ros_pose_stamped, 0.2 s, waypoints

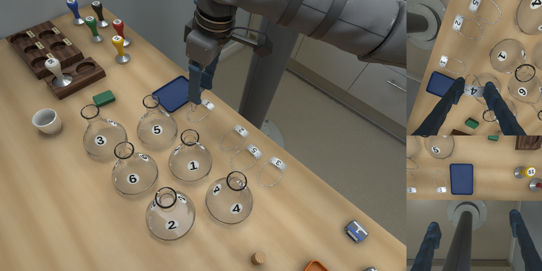R 383 -161 1081, 0 0 -100, 0 -100 0, 124. L 532 24 979, 2 -12 -99, 99 13 1, 36. Camera 843 242 1379, -46 -30 -84, -59 81 4
right_pose: {position: {x: 0.3834, y: -0.1608, z: 1.0814}, orientation: {x: -1.000, y: 0.000, z: 0.000, w: 0.000}}
right_gripper: {position: 0.1240}
left_pose: {position: {x: 0.5319, y: 0.0237, z: 0.9790}, orientation: {x: 0.659, y: 0.750, z: -0.037, w: 0.047}}
left_gripper: {position: 0.0356}

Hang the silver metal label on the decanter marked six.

right_pose: {position: {x: 0.3834, y: -0.1609, z: 1.0814}, orientation: {x: -1.000, y: 0.000, z: 0.000, w: 0.000}}
left_pose: {position: {x: 0.5506, y: 0.0197, z: 1.0285}, orientation: {x: 0.517, y: 0.852, z: -0.041, w: 0.074}}
left_gripper: {position: 0.0335}
